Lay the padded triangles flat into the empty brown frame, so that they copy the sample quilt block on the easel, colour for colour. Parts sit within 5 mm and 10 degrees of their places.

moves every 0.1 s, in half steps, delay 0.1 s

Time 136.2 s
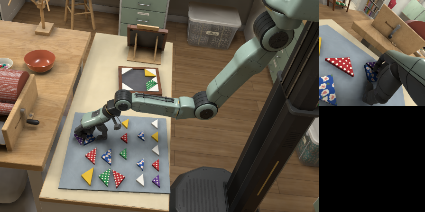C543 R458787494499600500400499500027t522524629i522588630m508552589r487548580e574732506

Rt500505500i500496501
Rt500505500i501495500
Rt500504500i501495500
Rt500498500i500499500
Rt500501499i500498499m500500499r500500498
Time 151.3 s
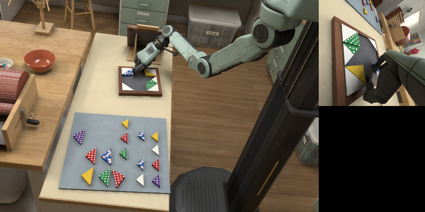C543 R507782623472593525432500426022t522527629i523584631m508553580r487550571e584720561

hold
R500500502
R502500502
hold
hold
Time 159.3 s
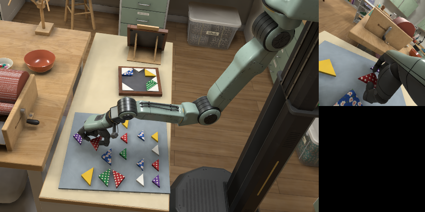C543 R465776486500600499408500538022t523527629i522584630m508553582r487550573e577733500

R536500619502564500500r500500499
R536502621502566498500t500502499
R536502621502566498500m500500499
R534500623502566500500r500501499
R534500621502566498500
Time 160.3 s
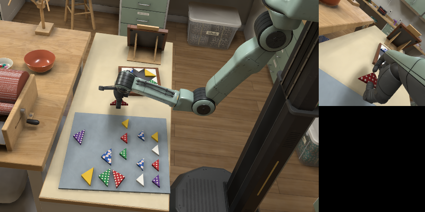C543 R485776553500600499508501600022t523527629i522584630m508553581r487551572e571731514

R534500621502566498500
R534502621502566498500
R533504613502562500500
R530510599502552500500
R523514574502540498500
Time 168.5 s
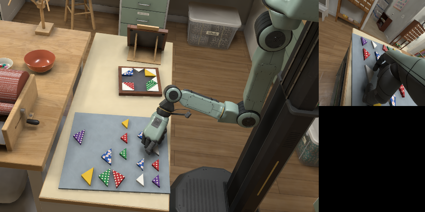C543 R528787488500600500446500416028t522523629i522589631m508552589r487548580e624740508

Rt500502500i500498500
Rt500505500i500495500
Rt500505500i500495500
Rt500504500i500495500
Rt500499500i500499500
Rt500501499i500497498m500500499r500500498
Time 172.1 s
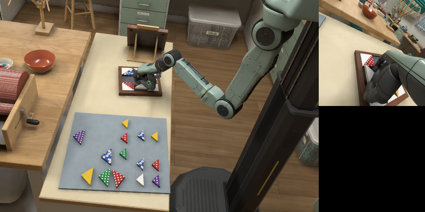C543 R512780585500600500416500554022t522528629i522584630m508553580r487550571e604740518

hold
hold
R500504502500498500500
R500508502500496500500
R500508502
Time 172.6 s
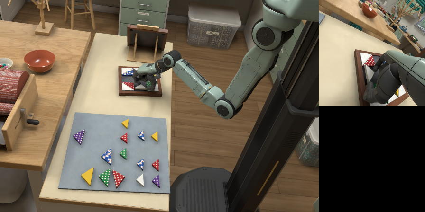C543 R512782585500600500415500553022t522528629i522584630m508553580r487550571e604740518

R500508502
R500510500
R500510498
R502506498
hold
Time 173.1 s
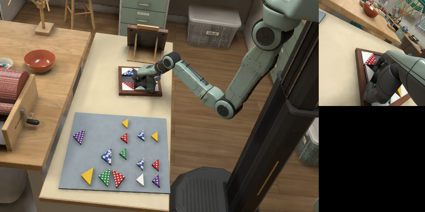C543 R512784585500600500415500553022t522528629i522584630m508553580r487550571e605740518

hold
R500500498
hold
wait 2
Rt500501500i500498500
Rt499500500i500499500
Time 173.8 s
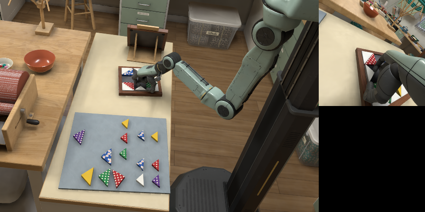C543 R512784584500600500415500553022t522528629i522584631m508553580r487550571e605740517

Rt500499500i500501500
hold
Rt500498500i500502500
Rt500496500i500504500m500499503r500499503
Rm500499506r500499506
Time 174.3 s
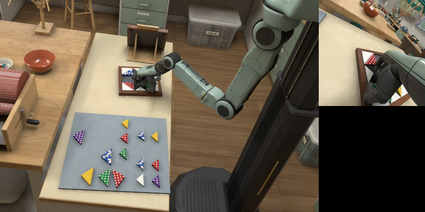C543 R512784584500600500415500553025t522525629i522587631m508553581r487549571e605740517

Rt500498500m500500507r500499507
Rm500500505
Rm500500503r500500503
Rm500500502
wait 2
R500496500
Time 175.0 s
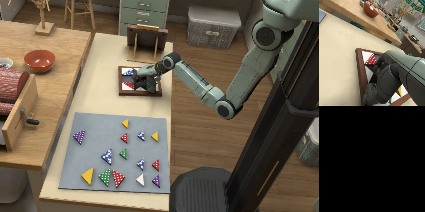C543 R512784584500600500415500553028t522523629i522589631m508553589r487549579e605740517

R500490498500498500500
R500480484500494500500
R502472466500488500500
R500470432500478500500
R500476399500468500500
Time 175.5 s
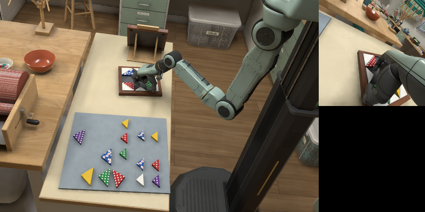C543 R512779579500600500411500546028t522523629i522589631m508553589r487549579e607740515

R500486381500462500500
R499494373498458500500
R501500369498456500500
R501502369498456500500
R501500367498456500500
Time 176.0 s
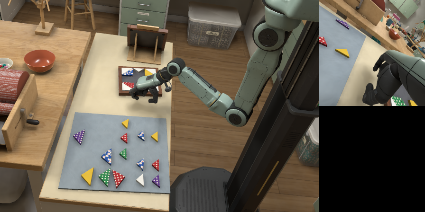C543 R513776545500600501401500510028t522523629i522589631m508553589r487549579e618741507

R499500367496456498500
R499502367496456498500
R501502367496456500500
R501500369498456500500
R501500369498456500500
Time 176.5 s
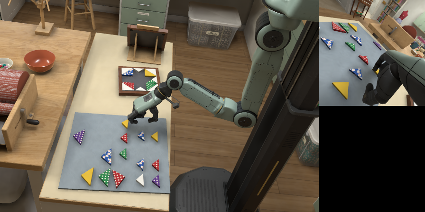C543 R513776508500600501405500469028t522523629i522589631m508553589r487549579e622740508

R499500367496456500500
R499502367496456498500
R499504367496456498500
R499506369496456500500
R500512375496458500500
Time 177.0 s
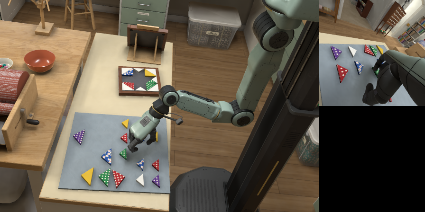C543 R513777472500600501426501433028t522523629i522589631m508553589r487549579e613741508

R499520389496464500500
R499522420496474500500
R500522452498484500500
R499516478
R499508494
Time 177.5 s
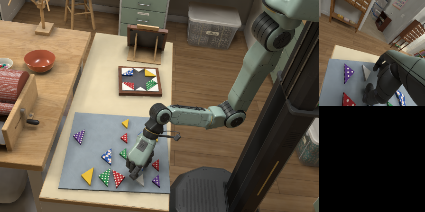C543 R513782449500600501446501416028t522523629i522589631m508553589r487549579e605740505

hold
hold
R495512494498498500500
R493522491
R495522493
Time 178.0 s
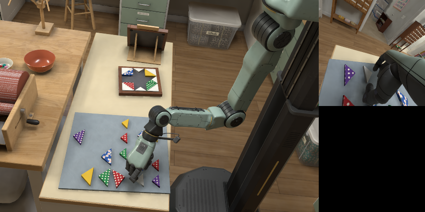C543 R513784448500600500446500416028t522523629i522589631m508553589r487549579e605740505

R498516496
R500508500500500500500
hold
Rt500502500i500498500
Rt500505500i500495500
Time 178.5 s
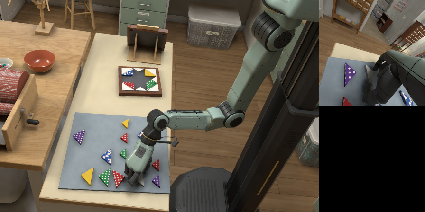C543 R512787448500600500446500416028t522524629i522588631m508553589r487549579e605740505

Rt500505500i500495500
Rt500504500i500495500
Rt500500499i500499499
Rt500501499i500497499m500500497r500500498
Rm500500496r500500496
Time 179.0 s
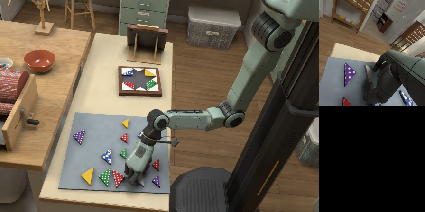C543 R512787448500600500446500416022t522527628i523584630m508553589r487549579e605740505

Rt501502499i501497499
Rt500503500m500500496r500500497
Rt500502501i500498501m500500504r500500504
Rt500504501i500496501
Rt500504501i500496501
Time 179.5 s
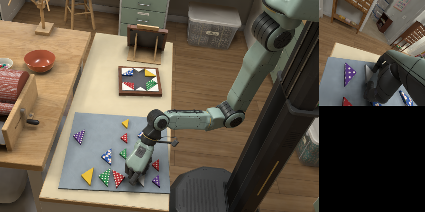C543 R512787448500600500446500416016t522531629i523580630m508552588r487548579e605740505

Rt500504500i501495500
R500496500t500496500i499507500
R500490500t500492500i498513500
R500484502t500491500
R505478507i500505500
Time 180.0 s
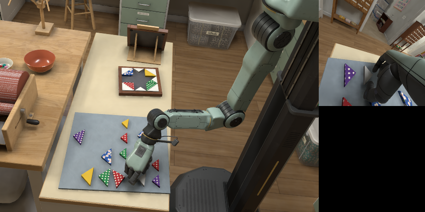C543 R512785448500600500446500416025t522527629i522588631m508553590r487549580e604740505

R507480509
R502490504i500499500
R500498500
hold
hold
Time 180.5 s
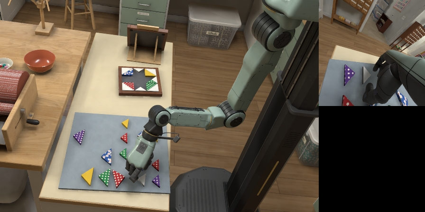C543 R513783449500600500446500416027t522524629i522588631m508553590r487549580e605740505

R500500500500494500500
R502500498500488500500
R501500494500472500500
R501500490500454500500
R501500488500440500500
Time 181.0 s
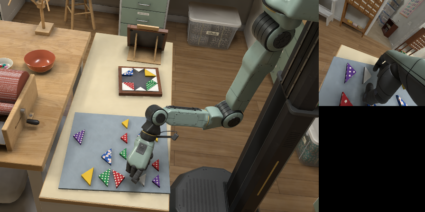C543 R513783448500600500466500406027t522524629i522588631m508553590r487549580e600739504

R500500486500432498500
R500498486500428498500
R500498486500428500500
R500500486500432498500
R501500488500440498500
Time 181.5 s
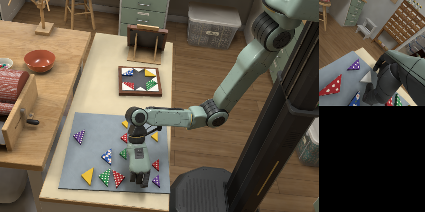C543 R514783444500600500532500405027t522524629i522588631m508553590r487549580e581734498

R501498492500456498500
R502498496502474500500
R502500498502488500500
hold
R500500500
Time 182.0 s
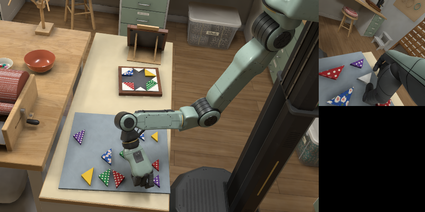C543 R514783443500600500553500415027t522524629i522588631m508553590r487549580e574731494

hold
hold
R504510496500502500500
R507520491
R505520493
R500516498
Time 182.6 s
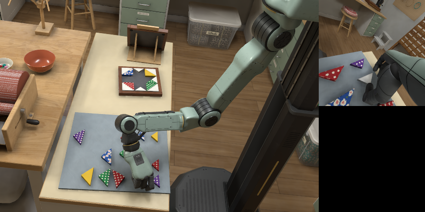C543 R515786441500600500552500415027t522524629i522588631m508553590r487549580e575731494

hold
hold
R500500500t500502500i500498500
Rt500505500i501495500
Rt500505500i501495500
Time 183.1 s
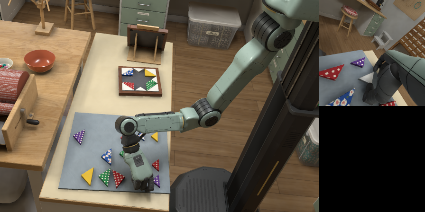C543 R515787441500600500552500415024t522526629i522586631m508553590r487549580e575731494

Rt500504500i501495500
Rt500500499i500498499m500500499r500500499
Rt500502499i500497499m500500496r500500497
Rr500500496
Rt500504499i500497499m500500496
Rm500500496r500500497
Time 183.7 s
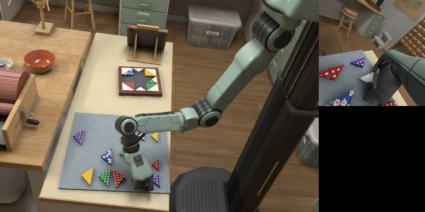C543 R515787441500600500552500415022t522527629i522584631m508553586r487549576e575731494

Rm500500496r500500497
Rm500500496r500500497
R500498500
R500494500r500501498
R500486500
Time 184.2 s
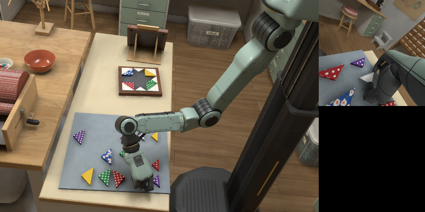C543 R515786441500600500552500415022t522528629i522584631m508553580r487549572e575731494

R500472502
R500460504500502500500
R498460516500510500500
R494466535500518498500
R489478564500532498500
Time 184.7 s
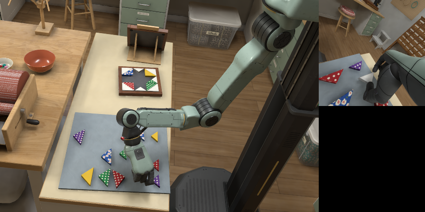C543 R514777445500600500546500411022t522528629i522584631m508553580r487550571e576732496

R484492590500546500500
R482500609500556500500
R480502619500560500500
R480502623502562500500
R480502623502562500500
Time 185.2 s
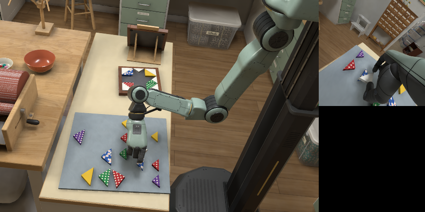C543 R509776475500600499494499400022t522528629i522584631m508553580r487550571e589737508

R478502621502562500500
R478500623502564500500
R478500623504564500500
R478502623504562502500
R480502621502562502500
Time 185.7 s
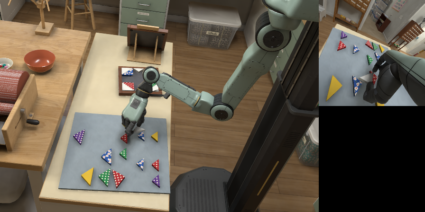C543 R503776509500600499438499421022t522528629i522584631m508553580r487550571e597739514

R480502623502564500500
R478500623504564500500
R476500624504562500500
R478500623504562500500
R478502623504564500500
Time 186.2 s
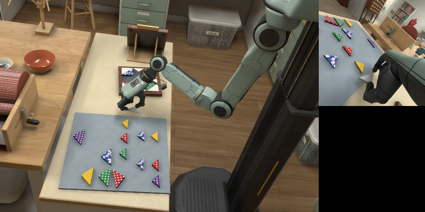C543 R497776543501600498404500471022t522528629i522584631m508553580r487550571e598739518

R478502623504564502500
R478500623504562502500
R478500621504562500500
R476500624504564500500
R476500624504564500500
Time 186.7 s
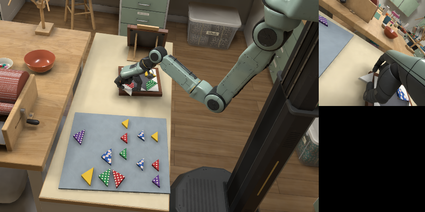C543 R491776577500600499405501531022t522528629i522584631m508553580r487550571e590736526

R478502619504562500500
R480508605504554502500
R484514588504546502500
R489516560504530500500
R494514533504516500500
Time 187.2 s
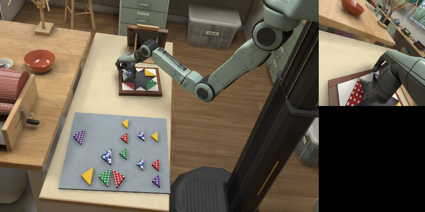C543 R486779604500600499429501570022t522528629i522584631m508553580r487550571e580731535

R497510512502508500500
R498506502
hold
hold
R498500498502500500500
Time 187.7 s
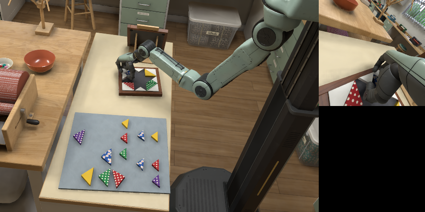C543 R486781605500600499431501572022t522528629i522584631m508553580r487550571e579730536

hold
hold
R502502500500496500500
R502506500500494500500
R502508500
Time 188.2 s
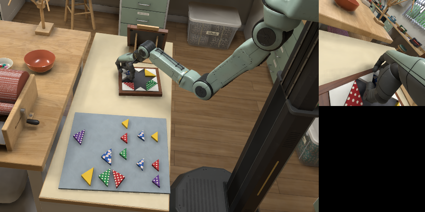C543 R486781605500600500429500571022t522528629i522584631m508553580r487550571e579730536

R502508498
R500510498
R500510500
R500506500
R498502500
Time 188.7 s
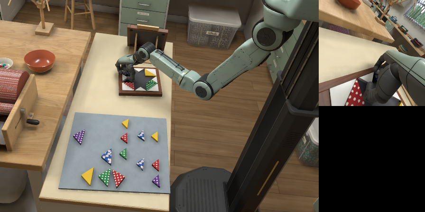C543 R486784605500600500429500571022t522528629i522584631m508553580r487550571e580731535

hold
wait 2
Rt500501500i500498500
Rt499500500i500499500
Rt500499500i500501500
hold
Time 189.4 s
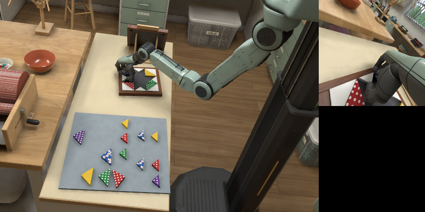C543 R486784605500600500429500571022t522528629i522584631m508553580r487550571e579730535

Rt501498500i500502500m500500501
Rt500496500i499505500m500500504r500499504
Rt500497500m500500507r500499506
Rm500500507r500499506
Rr500500504
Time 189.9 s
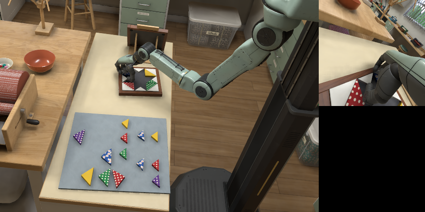C543 R486784605500600500429500571028t522524629i522589631m508553586r487549576e579730535

Rm500500502
Rm500500501r500500502
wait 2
R500494500
R500488498
R502480486
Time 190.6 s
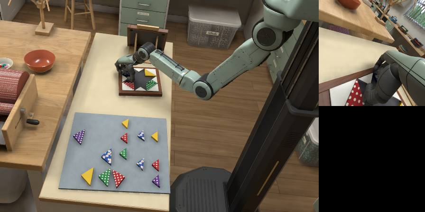C543 R486783605500600500429500571028t522524629i522590631m508553589r487548580e579730535

R508472465502498500500t500501500i500499500
R518472429504498498500t500502500r500500499
R527476400504498496500t500503499i500498499m500500497r500500497
R532486379503498494500t500499500i500499500m500500501r499500500
R533496371503498494500t500499500m500500501r500500501
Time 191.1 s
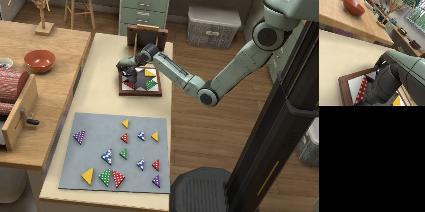C543 R491776587502600503428499570026t522526628i522588630m508553588r487549578e589736523

R533502369503496494500
R533502369503496494500
R535502367503498494500
R535502369503498494500
R534502373503496492500
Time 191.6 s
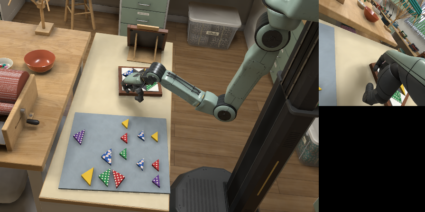C543 R500776551506599508427499568027t522524629i522588631m508553589r487549580e605740511

R530502378503496492500
R529504382503498494500
R529506384503498494500
R529510386503498494500
R529518388501498494500
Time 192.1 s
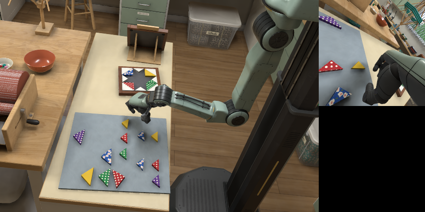C543 R509776519511598514425499566027t522524629i522588631m508553589r487549580e611741508

R525522404502498496500
R517524436500498496500
R508520467
R503512488
R500506496
